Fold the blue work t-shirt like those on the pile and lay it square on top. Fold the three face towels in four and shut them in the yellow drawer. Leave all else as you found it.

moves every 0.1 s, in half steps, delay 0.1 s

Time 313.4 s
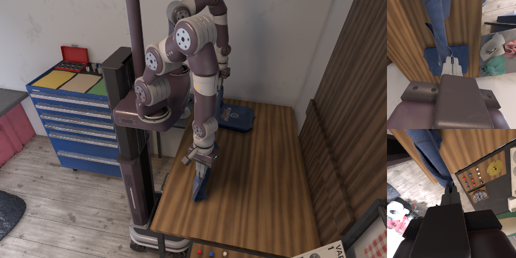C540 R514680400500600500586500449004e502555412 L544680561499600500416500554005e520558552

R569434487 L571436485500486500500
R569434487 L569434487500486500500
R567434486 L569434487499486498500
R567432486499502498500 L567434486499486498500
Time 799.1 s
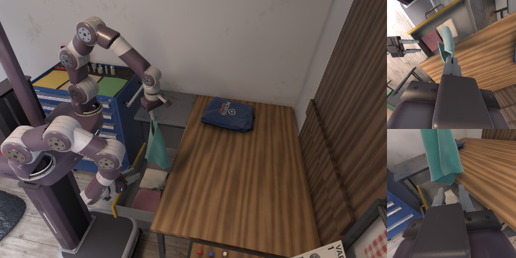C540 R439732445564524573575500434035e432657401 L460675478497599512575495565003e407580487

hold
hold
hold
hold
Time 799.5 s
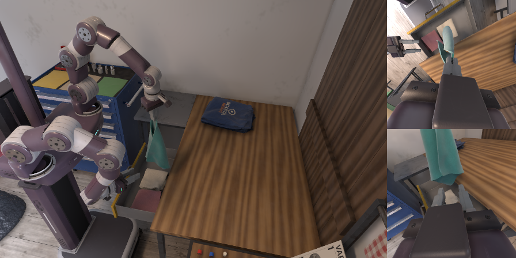C540 R439732445564524573575500434035e432657401 L460675478497599512575495565003e407580487

hold
hold
hold
hold
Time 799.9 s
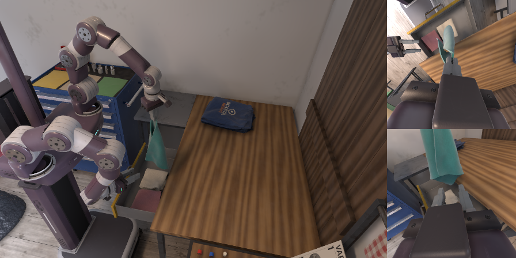C540 R439732445564524573575500434035e432657401 L460675478497599512575495565003e407580487

hold
hold
hold
hold
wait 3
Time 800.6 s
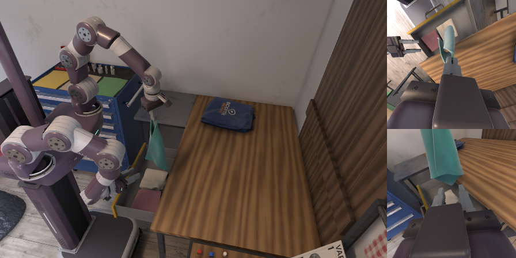C540 R439732445564524573575500434035e432657401 L460675478497599512575495565003e407580487

hold
hold
hold
hold
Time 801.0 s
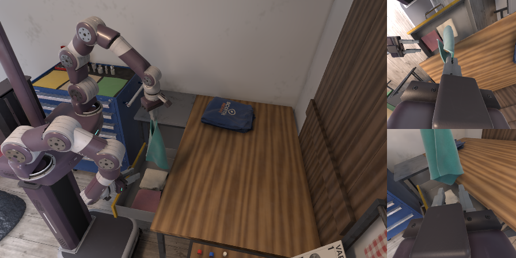C540 R439732445564524573575500434035e432657401 L460675478497599512575495565003e407580487

hold
hold
hold
hold
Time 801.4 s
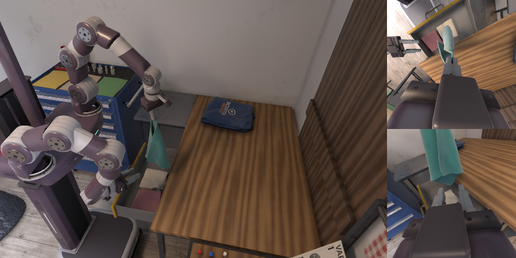C540 R439732445564524573575500434035e432657401 L460675478497599512575495565003e407580487

hold
hold
hold
hold
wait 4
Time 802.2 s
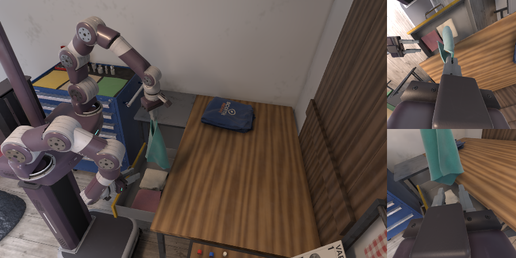C540 R439732445564524573575500434035e432657401 L460675478497599512575495565003e407580487

hold
hold
hold
hold
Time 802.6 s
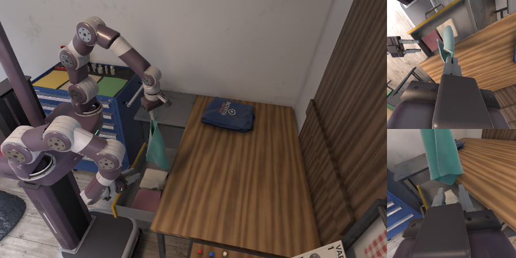C540 R439732445564524573575500434035e432657401 L460675478497599512575495565003e407580487

hold
hold
hold
hold
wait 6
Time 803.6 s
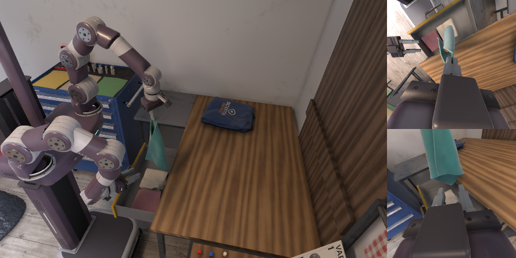C540 R439732445564524573575500434035e432657401 L460675478497599512575495565003e407580487

hold
hold
hold
hold
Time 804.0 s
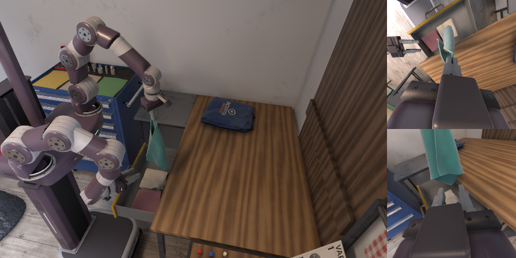C540 R439732445564524573575500434035e432657401 L460675478497599512575495565003e407580487

hold
hold
hold
hold
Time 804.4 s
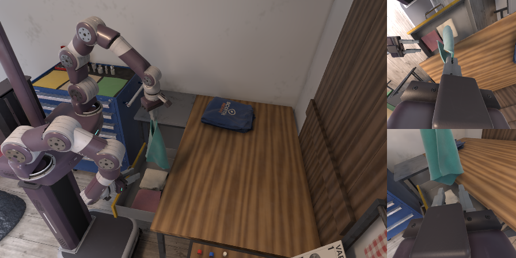C540 R439732445564524573575500434035e432657401 L460675478497599512575495565003e407580487

hold
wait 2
R496498505
R494498509502502499500
R493496518500504500500
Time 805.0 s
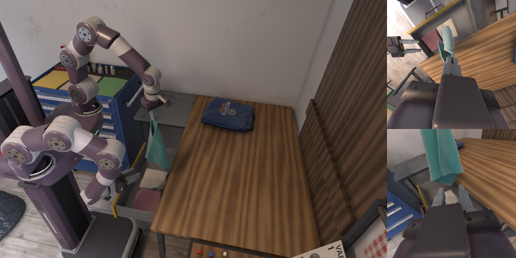C540 R438732445564524573575500434035e432657402 L460675478497599512575495565003e407580487

R493494525500506500503
R495494531499508498500 L498498501
R496494535499508498500
R500496534500508500500
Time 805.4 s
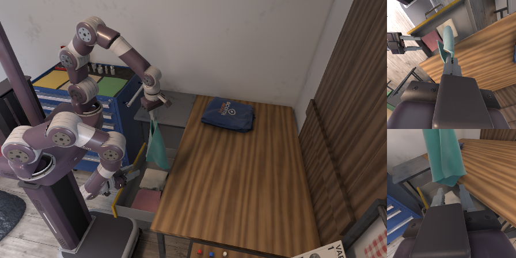C540 R438731450567524570573500431038e431657414 L461675478497599512575495565003e407580487

R506496532500508500500
R512496531502506499500
R517498530502504499500
R518500521
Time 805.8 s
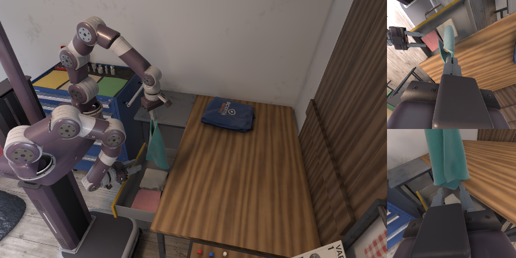C540 R439731458570524567569500428038e426656431 L461675478497599512575495565003e407580487

R516500515
R511500509
R508500504
hold
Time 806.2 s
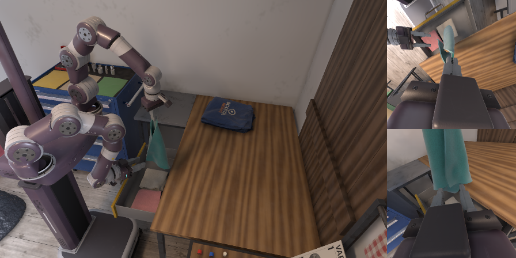C540 R443731462571523566568500427038e425655435 L461675478497599512575495565003e407580487

hold
hold
hold
hold
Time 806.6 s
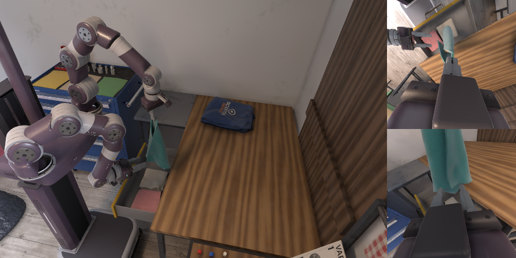C540 R444731462571524566568500427038e426654435 L461675478497599512575495565003e407580487

R498500501
R502500503
R505500506
R509502509
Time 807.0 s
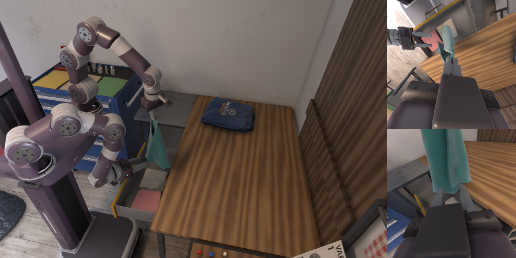C540 R444731462571524566568500427038e425654435 L461675478497599512575495565003e407580487

R512504513
R516504515
R516506515
R517506517
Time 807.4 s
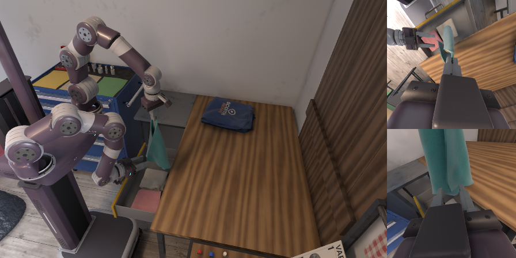C540 R447732465571523566568500427038e425654437 L461675478497599512575495565003e407580487

R513504515
R509502509
R506502505
R502500503
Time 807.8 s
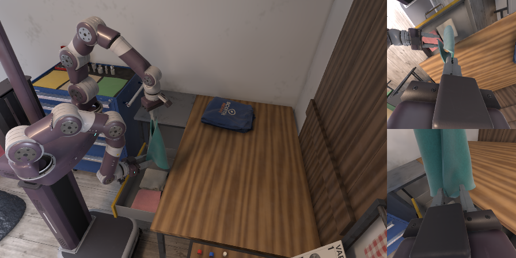C540 R451734469571523566568500427038e425654439 L461675478497599512575495565003e407580487

hold
hold
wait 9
R497498500500500500495
hold
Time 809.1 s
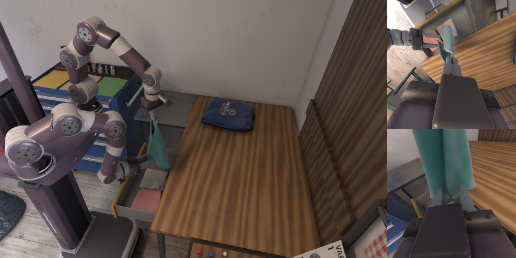C540 R452734469571524566568500427038e425654439 L461675478497599512575495565003e407580487

R498500501500500500483
R501502504
R504502505500500500496
R502500503
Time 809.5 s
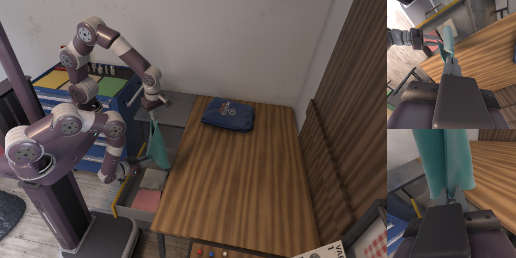C540 R452734470571524566568500427020e424654440 L461675478497599512575495565003e407580487

hold
R500498500
hold
hold
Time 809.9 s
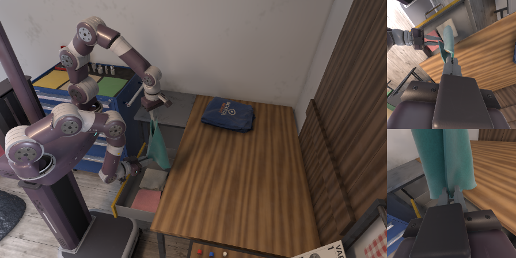C540 R453735470571524566568500427016e424654440 L461675478497599512575495565003e407580487

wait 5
R497498500499500498484
hold
hold
hold
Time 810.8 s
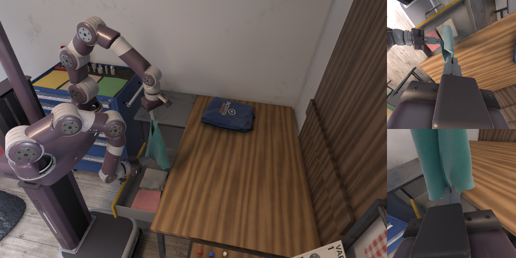C540 R453734471571524566568500427003e424654440 L461675478497599512575495565003e407580487

hold
hold
hold
hold
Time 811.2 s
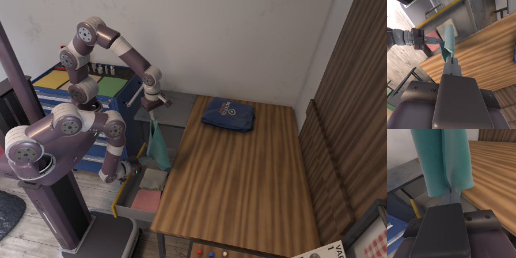C540 R453734471571524566568500427003e424654440 L461675478497599512575495565003e407580487

hold
hold
hold
hold
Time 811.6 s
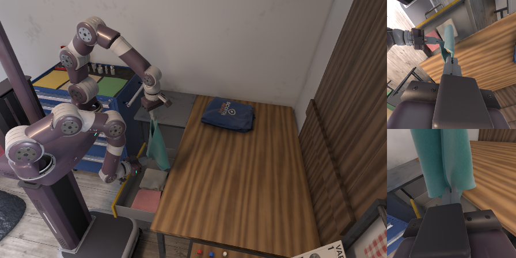C540 R453734471571524566568500427003e424654440 L461675478497599512575495565003e407580487

hold
hold
hold
hold
